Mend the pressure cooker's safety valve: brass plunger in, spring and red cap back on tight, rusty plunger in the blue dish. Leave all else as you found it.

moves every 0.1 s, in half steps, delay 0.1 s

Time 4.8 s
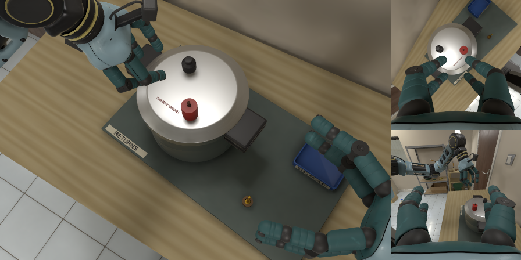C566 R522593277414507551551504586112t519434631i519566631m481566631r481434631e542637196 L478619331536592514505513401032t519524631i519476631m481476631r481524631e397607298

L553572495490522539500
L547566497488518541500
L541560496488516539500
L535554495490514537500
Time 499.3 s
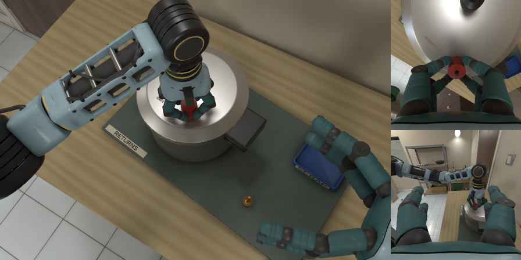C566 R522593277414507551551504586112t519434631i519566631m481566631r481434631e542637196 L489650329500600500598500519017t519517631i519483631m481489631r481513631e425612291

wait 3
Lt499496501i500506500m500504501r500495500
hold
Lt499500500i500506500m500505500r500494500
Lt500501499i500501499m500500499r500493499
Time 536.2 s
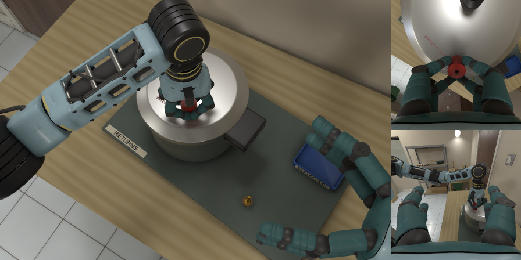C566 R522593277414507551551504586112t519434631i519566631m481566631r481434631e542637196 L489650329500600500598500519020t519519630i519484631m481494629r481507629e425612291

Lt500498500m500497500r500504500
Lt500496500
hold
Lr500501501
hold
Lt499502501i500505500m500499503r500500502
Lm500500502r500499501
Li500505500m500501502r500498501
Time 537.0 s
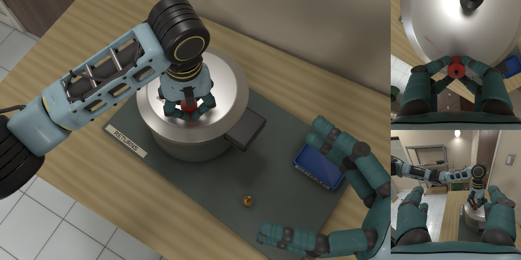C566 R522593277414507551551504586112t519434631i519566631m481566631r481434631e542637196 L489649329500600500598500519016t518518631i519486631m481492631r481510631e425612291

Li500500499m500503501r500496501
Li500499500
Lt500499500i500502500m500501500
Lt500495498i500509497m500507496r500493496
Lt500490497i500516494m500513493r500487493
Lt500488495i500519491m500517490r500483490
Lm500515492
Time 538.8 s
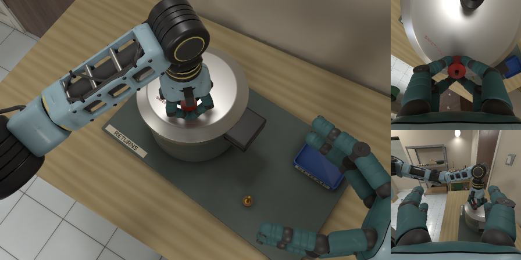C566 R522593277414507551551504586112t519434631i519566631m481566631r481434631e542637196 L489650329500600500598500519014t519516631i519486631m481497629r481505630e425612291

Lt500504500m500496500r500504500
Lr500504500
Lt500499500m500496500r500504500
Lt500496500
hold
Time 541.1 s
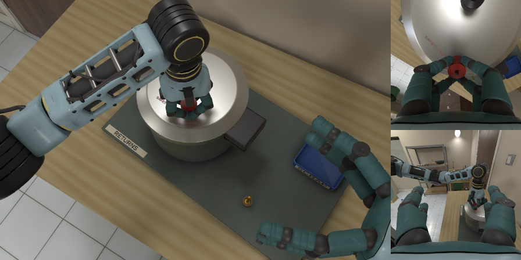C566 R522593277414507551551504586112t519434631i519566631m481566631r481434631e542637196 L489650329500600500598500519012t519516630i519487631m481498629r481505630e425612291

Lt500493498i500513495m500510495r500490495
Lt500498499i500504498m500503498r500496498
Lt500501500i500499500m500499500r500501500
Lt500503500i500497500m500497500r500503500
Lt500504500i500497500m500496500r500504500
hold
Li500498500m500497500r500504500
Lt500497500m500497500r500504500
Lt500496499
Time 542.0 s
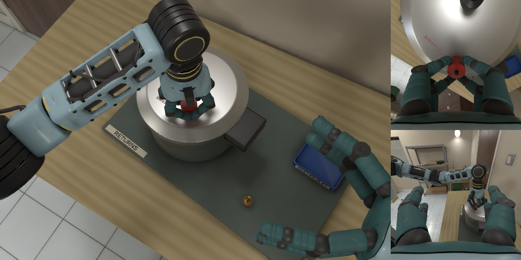C566 R522593277414507551551504586112t519434631i519566631m481566631r481434631e542637196 L489650329500600500598500519019t519519630i519484631m481494629r481509630e425612291

Lt500496500
Lr500501501
hold
Lt499502501i500505500m500500502r500499502
Lt499503501r500497501
Li500505500m500501502r500496501
Li500500499m500502501r500495500
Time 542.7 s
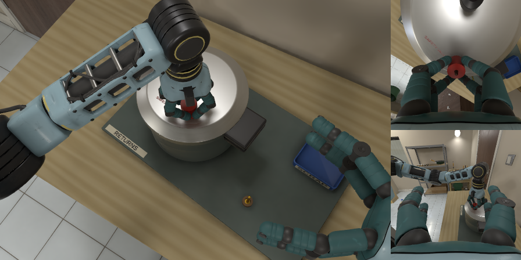C566 R522593277414507551551504586112t519434631i519566631m481566631r481434631e542637196 L489649329500600500598500519016t518518631i519486632m481494630r481510631e425612291

Lt500498499i500504498m500501499r500496498
Lt500493498i500511496m500507496r500490495
Lt500489496i500517493m500513492r500484491
Lt500489496i500519492m500516492r500483491
hold
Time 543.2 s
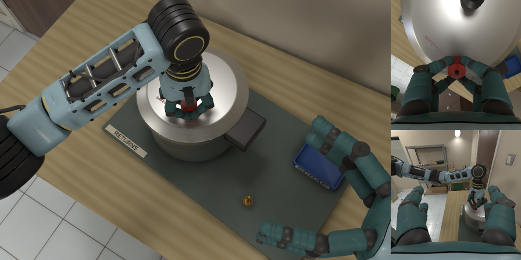C566 R522593277414507551551504586112t519434631i519566631m481566631r481434631e542637196 L489650329500600500598500519011t519515630i519488631m481498629r481504629e425612291

Li500518492m500511495r500488494
Lm500511494r500487493
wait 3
Lt500493497i500513494m500509495r500490494
Lt500498499i500505498m500503498r500496498
Lt500501500i500499500m500499500r500501500
Lt500503500i500497500m500497500r500503500
Lt500503500i500497500m500496500r500504500
Lm500497500
Lm500497500r500503500
Lt500498500r500503500
Lt500496500
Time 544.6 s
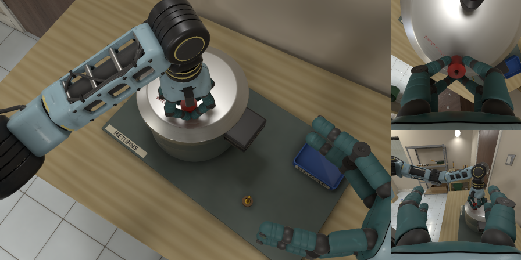C566 R522593277414507551551504586112t519434631i519566631m481566631r481434631e542637196 L489650329500600500598500519017t519518630i519484631m481494629r481509629e425612291

Lr500501501
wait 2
Lt500502501i500505500m500499503r500499502
Lr500498501
Li500500501m500501502r500497501
Li500499500m500503501r500495500
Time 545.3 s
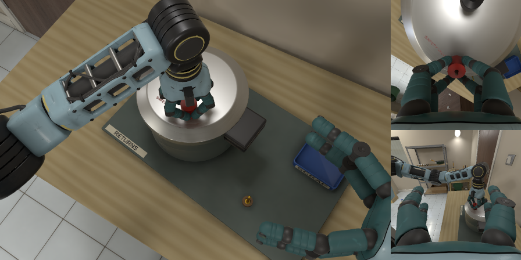C566 R522593277414507551551504586112t519434631i519566631m481566631r481434631e542637196 L489649329500600500598500519017t519518631i519485632m481493631r481508632e425612291

Lt500496498i500507497m500505497r500494497
Lt500491497i500515494m500511494r500488494
Lt500488495i500520491m500516490r500483490
Lt500490496i500518492
Li500518492m500511494r500487493
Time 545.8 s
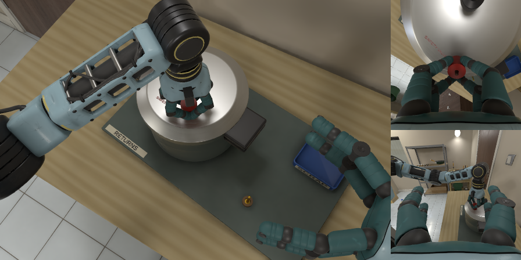C566 R522593277414507551551504586112t519434631i519566631m481566631r481434631e542637196 L489650329500600500598500519011t519515630i519488631m481498629r481504630e425612291

Lm500512494r500487493
Lt499491497
Li500517492
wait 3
Lt500495499i500509497m500506497r500493497
Lt500500499i500501500m500501500r500499500
Lt500502500i500498500m500498500r500502500
Lt500504500i500496500m500496500r500504500
hold
Lm500497500r500504500
Lt500499500i500499499m500497500
Lt500496500m500497500r500503500
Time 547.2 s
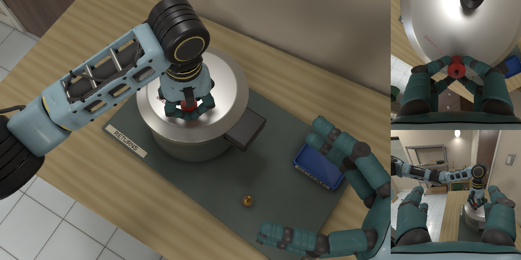C566 R522593277414507551551504586112t519434631i519566631m481566631r481434631e542637196 L489650329500600500598500519019t519519630i519484631m481494629r481508630e425612291

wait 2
Lm500499500r500501500
Lt500498499m500501500r500499500
Lt499502501i500503501m500500502r500499502
hold
Li500503501m500501502r500498502
Lm500503501r500496500
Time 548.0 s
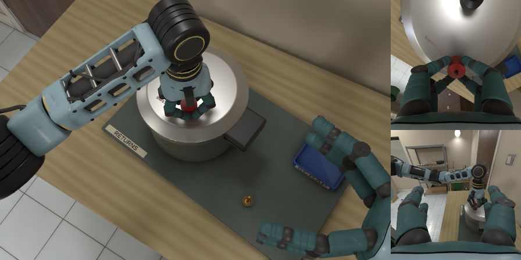C566 R522593277414507551551504586112t519434631i519566631m481566631r481434631e542637196 L489649329500600500598500519016t518518631i519485631m481493630r481509631e425612291

Lt500499499m500499500r500498499
Lt500494498i500508497m500505497r500492496
Lt500490497i500515494m500512494r500486493
Lt500489496i500518491m500516491r500483491
Li500517492
Lt500489496i500518492m500512494r500488494
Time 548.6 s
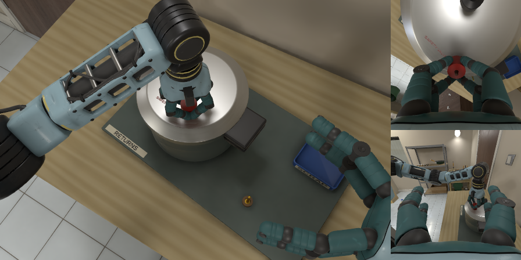C566 R522593277414507551551504586112t519434631i519566631m481566631r481434631e542637196 L489650329500600500598500519010t519515630i519488631m481498628r481504629e425612291

Lt500490496i500517492m500512494r500487493
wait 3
Lt500493498i500513495m500509495r500490495
Lt500498499i500504498m500503498r500496498
Lt500501500i500499500m500499500r500501500
Lt500503500i500497500m500497500r500503500
Lt500504500i500497500m500496500r500504500
hold
Lm500497500r500504500
Lt500497499m500497500
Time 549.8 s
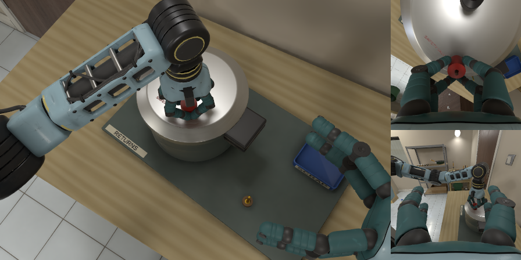C566 R522593277414507551551504586112t519434631i519566631m481566631r481434631e542637196 L489650329500600500598500519019t519519630i519484631m481494629r481508629e425612291

Lt500496500
Lm500499501
hold
Lr500501501
Lt499502501i500505500m500501502r500500502
hold
Lm500502501r500498501
Li500499500m500503501r500496501
hold
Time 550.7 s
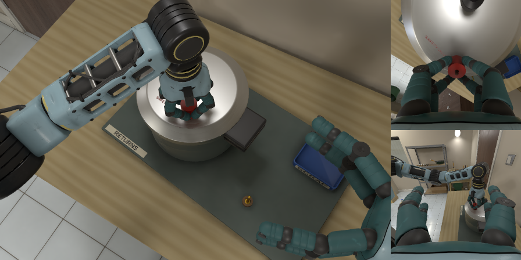C566 R522593277414507551551504586112t519434631i519566631m481566631r481434631e542637196 L489649329500600500598500519016t518518631i519486631m481494632r481509632e425612291

Lt500498499i500503499m500502499r500499499
Lt500494498i500510497m500508496r500493496
Lt500490496i500517493m500515491r500486492
Lt500488496i500519492m500518490r500482491
Lm500515492r500485492
Lr500488494
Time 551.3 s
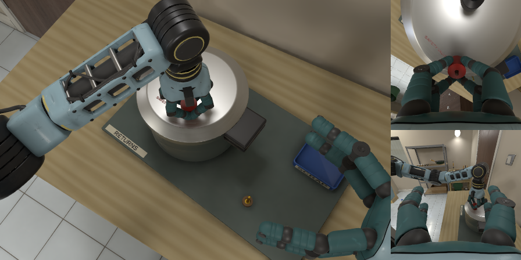C566 R522593277414507551551504586112t519434631i519566631m481566631r481434631e542637196 L489650329500600500598500519010t519515630i519488631m481498629r481504630e425612291

Lt500491497i500516493m500512494
Lt500490496i500517492m500513492r500487493
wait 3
Lt500493498i500513495m500510495r500490495
Lt500498499i500505498m500503498r500497498
Lt500501500i500499500m500499500r500501500
Lt500503500i500497500m500496500r500503500
Lt500504500i500496500m500496500r500504500
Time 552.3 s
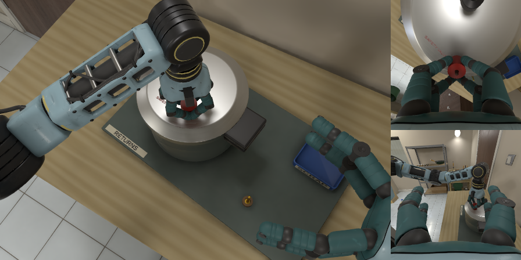C566 R522593277414507551551504586112t519434631i519566631m481566631r481434631e542637196 L489650329500600500598500519015t519517630i519486631m481497629r481506630e425612291

Lt500503500
Lt500501500m500497501r500504501
Lt500497500
Lt500496499m500498500r500502500
Lt500497500
hold
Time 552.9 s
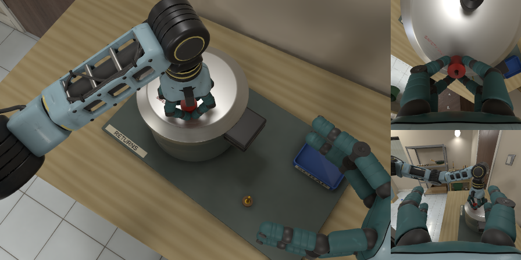C566 R522593277414507551551504586112t519434631i519566631m481566631r481434631e542637196 L489650329500600500598500519017t519516630i519483631m481493629r481510629e425612291

Lr500501500
Lt499502501i500505500m500500502r500500502
Lr500499502
Li500505500m500501501r500498501
Li500500499m500502501r500496500
Lr500495500
Lt500497499i500505498m500502499r500496498
Lt500493497i500513496m500509495r500490495
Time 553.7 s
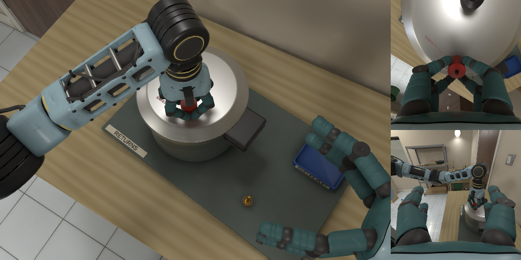C566 R522593277414507551551504586112t519434631i519566631m481566631r481434631e542637196 L489650329500600500598500519015t518517631i519486631m481494631r481508631e425612291

Lt500489496i500519493m500515492r500484492
Lt500491497i500516494m500514493r500486493
Lt500490497i500517493r500487494
Lt500490496i500517492m500510494r500488493
Lm500512493r500487492
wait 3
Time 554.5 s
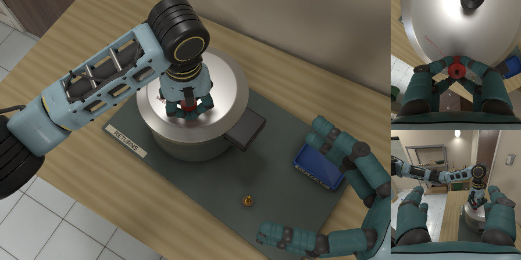C566 R522593277414507551551504586112t519434631i519566631m481566631r481434631e542637196 L489650329500600500598500519014t519517630i519487631m481497629r481506629e425612291

Lt500493498i500513494m500509495r500490495
Lt500498499i500505498m500503498r500497498
Lt500501500i500499500m500499500r500501500
Lt500503500i500497500m500497500r500503500
Lt500503500i500497500m500496500r500503500
Lm500497500r500503500
Lm500497500r500503500
Lt500498500i500499500r500503500
Lt500496499m500498500
Lt500496500
Lm500500501
hold
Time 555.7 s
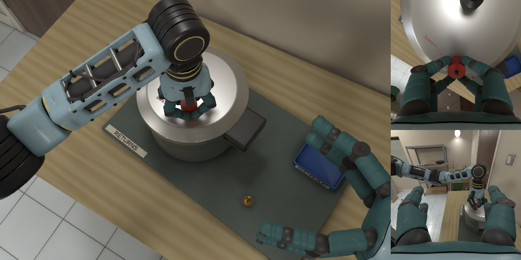C566 R522593277414507551551504586112t519434631i519566631m481566631r481434631e542637196 L489650329500600500598500519016t519516630i519484631m481494630r481510629e425612291

Lt500502501i500505500m500500502r500500502
Lm500501502
Lm500502501r500499502
Li500499500r500497501
Lr500496500
Lr500494500
Lt500495498i500509497m500506497r500493497
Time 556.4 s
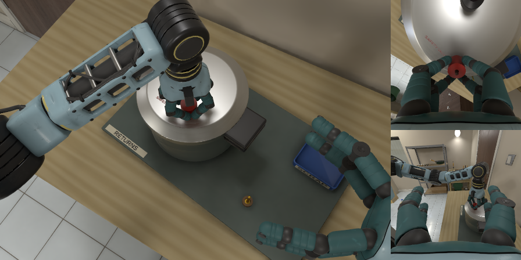C566 R522593277414507551551504586112t519434631i519566631m481566631r481434631e542637196 L489649329500600500598500519017t519518631i519485631m481494631r481508632e425612291

Lt500491496i500516494m500513493r500488493
Lt500488495i500520491m500518490r500483490
Lt499492497i500516493m500513493r500487493
Lt499491497i500517492
Lm500513493r500487493
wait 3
Lt500493498i500513495m500510495r500490495
Lt500498499i500504498m500503498r500497498
Lt500501500i500499500m500499500r500501500
Lt500503500i500497500m500497500r500503500
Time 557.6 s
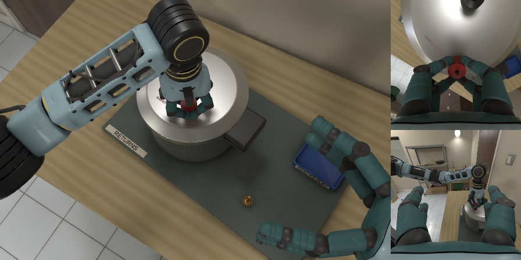C566 R522593277414507551551504586112t519434631i519566631m481566631r481434631e542637196 L489650329500600500598500519014t519516630i519487631m481497630r481506630e425612291

Lt500503500i500497500m500497500r500504500
Lm500497500r500503500
Lm500497500r500503500
Lt500498500r500502500
Lt500496500m500498500
Lm500499500
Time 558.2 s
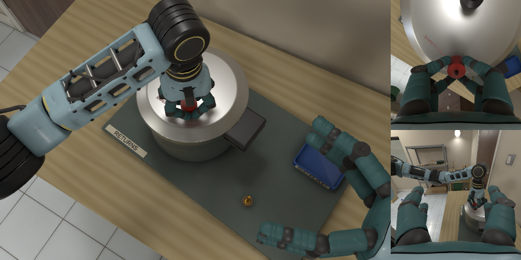C566 R522593277414507551551504586112t519434631i519566631m481566631r481434631e542637196 L489650329500600500598500519017t519518630i519484631m481494629r481509630e425612291

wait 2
Lt499502501i500504500m500500502r500499502
Lm500501502
Li500505500r500498501
Li500499500m500502501r500495500
Lt500498499i500503499m500502499r500497499
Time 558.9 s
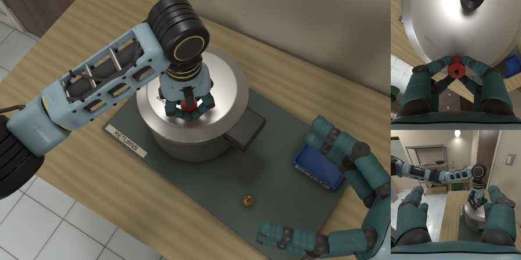C566 R522593277414507551551504586112t519434631i519566631m481566631r481434631e542637196 L489649329500600500598500519016t518518631i519486631m481495631r481510631e425612291

Lt500493498i500510496m500508496r500490496
Lt500489496i500517493m500515492r500485492
Lt500489496i500518492m500517491r500482491
Lt500493498i500512495m500512494r500488494
Lt500492497i500513494m500508495r500492496
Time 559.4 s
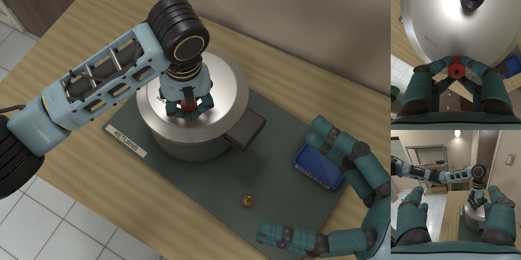C566 R522593277414507551551504586112t519434631i519566631m481566631r481434631e542637196 L489650329500600500598500519011t519515630i519488631m481498630r481505630e425612291

Li500515494m500511494r500489494
Lt500490497i500516493m500513493r500487493
Lt500490496i500517492m500514492r500486492
hold
hold
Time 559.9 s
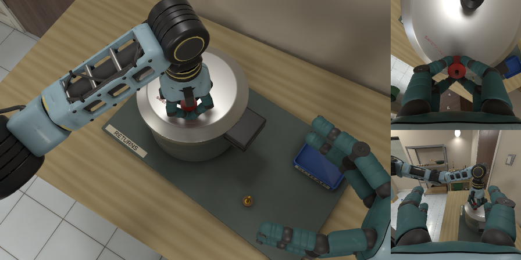C566 R522593277414507551551504586112t519434631i519566631m481566631r481434631e542637196 L489650329500600500598500519010t519514630i519488631m481498629r481504629e425612291

hold
Lt499493498i500513495m500510495r500489495
Lt500498499i500505498m500504498r500496498
Lt500501500i500499500m500499500r500501500
Lt500503500i500497500m500497500r500504500
Lt500504500i500496500m500496500r500504500
Lt500503500
Lm500496500r500504500
Lt500497500
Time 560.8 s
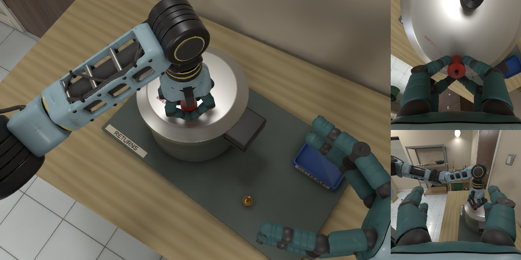C566 R522593277414507551551504586112t519434631i519566631m481566631r481434631e542637196 L489650329500600500598500519020t519519630i519483631m481494629r481509629e425612291

Lt500496500
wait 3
Lt499501501i500505500m500500502r500499502
Lm500501502
Li500505500r500498501
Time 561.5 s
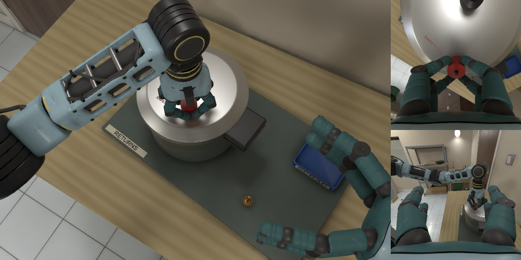C566 R522593277414507551551504586112t519434631i519566631m481566631r481434631e542637196 L489649329500600500598500519016t519517631i519485631m481493630r481510631e425612291

Li500499500m500503501r500496501
Li500499500m500502500r500495500
L498500500t500499500i500502500m500501500r500496500
Lt500494498i500509497m500507496r500493496
Lt500490496i500516494m500514493r500487493
Lt500488495i500519491m500518490r500482490
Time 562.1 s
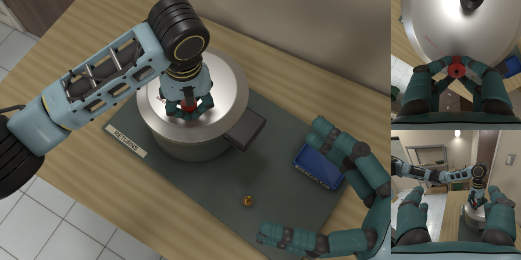C566 R522593277414507551551504586112t519434631i519566631m481566631r481434631e542637196 L489650329500600500598500519012t519515631i519487631m481495631r481507631e425612291

Lt500491496i500515493m500515492r500486492
Lt500490496i500517492r500489494
Lm500513492r500487493
hold
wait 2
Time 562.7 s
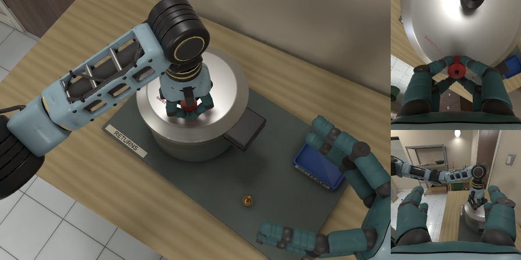C566 R522593277414507551551504586112t519434631i519566631m481566631r481434631e542637196 L489650329500600500598500519010t519514630i519488631m481499629r481505630e425612291

Lt499492498i500513495m500510495r500490495
Lt500497499i500504498m500503498r500496498
Lt500501500i500499500m500499500r500501500
Lt500503500i500497500m500497500r500503500
Lt500504500i500496500m500496500r500505500
Lr500504500
Lm500496500r500504500
Lt500498500
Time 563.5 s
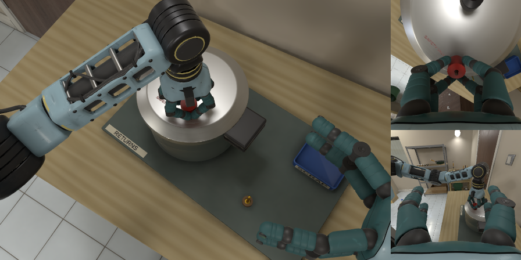C566 R522593277414507551551504586112t519434631i519566631m481566631r481434631e542637196 L489650329500600500598500519020t519519631i519483631m481494629r481509630e425612291

Lt500497500
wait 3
Lt499496501i500505500m500500502r500499502
hold
Lt500501500i500505500m500501502r500498501
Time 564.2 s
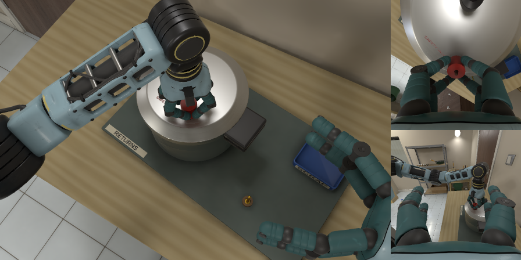C566 R522593277414507551551504586112t519434631i519566631m481566631r481434631e542637196 L489649329500600500598500519014t519515632i519485631m481493630r481510631e425612291

Li500500499m500503501r500496500
Lt500501499i500500499r500495500
Lt500495498i500505498m500503498r500496498
Lt500490497i500513496m500509495r500490495
Lt500487496i500519493m500516491r500484491
Lt500488496i500518492m500516491r500483491
Lt499490496i500516493m500512494r500488494
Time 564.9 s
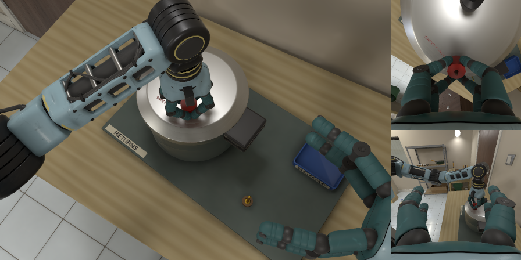C566 R522593277414507551551504586112t519434631i519566631m481566631r481434631e542637196 L489650329500600500598500519010t519514630i519488631m481498629r481505629e425612291

Lt499489496i500518492m500511494r500489494
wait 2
Lr500490495
Lt499491497i500514494m500508496r500492496
Lt500497499i500505498m500503499r500497499
Lt500501500i500499500m500499500r500501500
Lt500503500i500497500m500497500r500503500
Lt500505500i500495500m500495500r500505500
hold
Lm500496500r500504500
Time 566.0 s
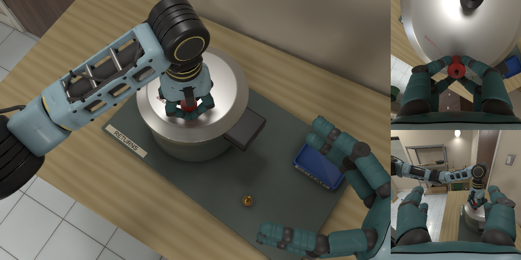C566 R522593277414507551551504586112t519434631i519566631m481566631r481434631e542637196 L489650329500600500598500519018t519518631i519484631m481495629r481507629e425612291

Lt500498500i500500499
Li500501500m500498500r500502500
Lm500498500
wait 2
Lt499496500i500504500m500500502r500500502
Lr500499502
Lt499500500i500505500m500501502r500498501
Li500499500m500503501r500496501
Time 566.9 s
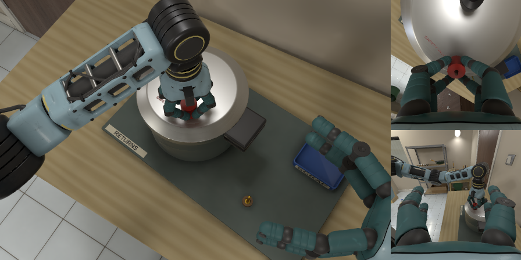C566 R522593277414507551551504586112t519434631i519566631m481566631r481434631e542637196 L489649329500600500598500519015t518516631i519485631m481492631r481509631e425612291

Li500499500m500504500r500495500
Lt500499500i500501500m500502500r500497500
Lt500495498i500509497m500506496r500493496
Lt500490496i500515494m500513493r500487493
Lt500488495i500519492m500517490r500483490
Lt500493498i500512496m500511495r500489495
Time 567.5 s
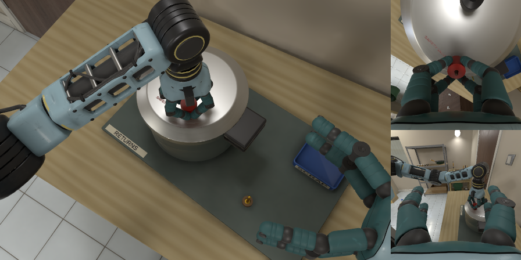C566 R522594277414507551551504586112t519434631i519566631m481566631r481434631e542637196 L489650329500600500598500519010t519514630i519488631m481497629r481505630e425612291

Lt500493498i500513495
Lt500491497i500514494m500508496r500491496
Lt500490496i500516493m500510495r500489494
Lt499489496i500517492m500511494r500488494
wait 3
Lt500495498i500509496m500505497r500494497
Lt501500500i500501500m500501500r500501500
Lt500502500i500498500m500498500r500502500
Lt500504500i500496500m500496500r500504500
Lt499504500i500496500m500496500
Lm500496500r500504500
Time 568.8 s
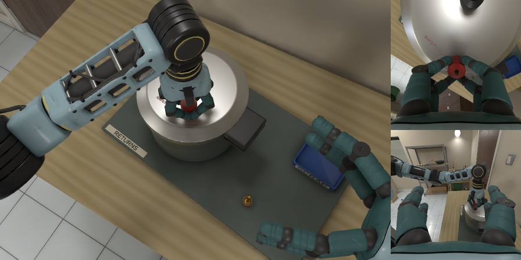C566 R522593277414507551551504586112t519434631i519566631m481566631r481434631e542637196 L489650329500600500598500519018t519518630i519484631m481495629r481507630e425612291

Lt500501500m500496500
Lt500497500i500500499m500498500
Li500501500m500498500
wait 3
Lt500501500i500505500m500500502r500498501
hold
Li500505500m500501502
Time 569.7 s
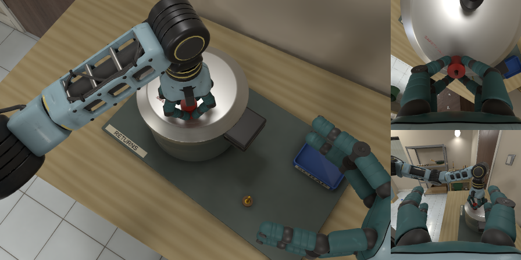C566 R522593277414507551551504586112t519434631i519566631m481566631r481434631e542637196 L489649329500600500598500519016t519517631i519486631m481492630r481509631e425612291

L498500500i500499500m500503501r500496501
Lt500501500m500504500
Lt499500500i500503499m500501499r500499499
Lt500495499i500511497m500507497r500493496
Lt500491497i500517493m500513493r500487492
Lt500489496i500520491m500517491r500483491
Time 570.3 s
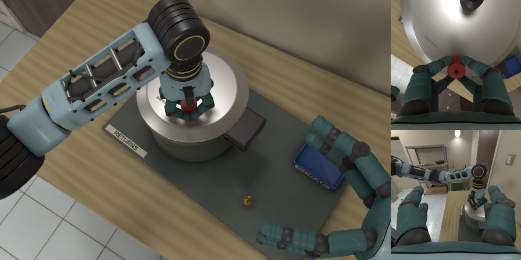C566 R522593277414507551551504586112t519434631i519566631m481566631r481434631e542637196 L489650329500600500598500519011t519515630i519488631m481494630r481507631e425612291

hold
L498498500m500512494
Lt500491497r500487494
Lr500488494
Lm500512493r500487493
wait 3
Lt499494498i500514494m500509495r500490495
Lt500498499i500505498m500503498r500497498
Lt500501500i500499500m500499500r500501500
Lt500503500i500497500m500497500r500503500
Lt500504500i500496500m500496500r500504500
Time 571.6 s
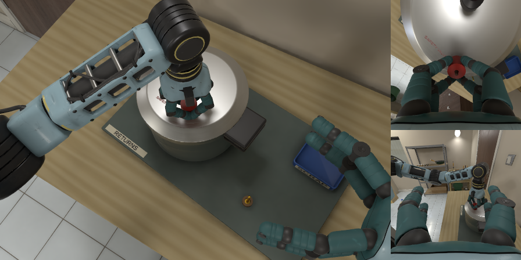C566 R522593277414507551551504586112t519434631i519566631m481566631r481434631e542637196 L489650329500600500598500519014t519516630i519486631m481496629r481505630e425612291

Lt500503500m500497500
Lt500501500
Lt500497500m500498500r500503500
Lt500496500
hold
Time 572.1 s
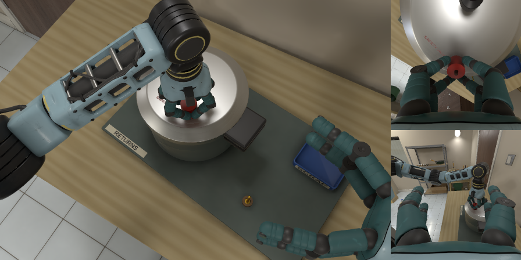C566 R522593277414507551551504586112t519434631i519566631m481566631r481434631e542637196 L489650329500600500598500519017t519516630i519483631m481493629r481509629e425612291

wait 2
Lt499502501i500505500m500499502r500500502
Lm500500502
Li500505500r500499502
Lt500501500i500499500m500502501r500496501
Lm500502501r500495500
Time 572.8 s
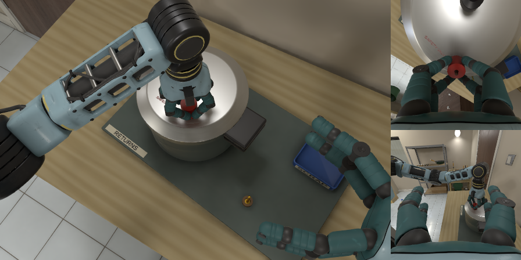C566 R522593277414507551551504586112t519434631i519566631m481566631r481434631e542637196 L489649329500600500598500519017t518518631i519485632m481494631r481509632e425612291

Lt500498499i500505498m500501499r500496498
Lt500493498i500513496m500508496r500490495
Lt500489496i500519492m500514492r500484491
Lt500489496i500519492m500516492r500483491
Li500518492m500515492
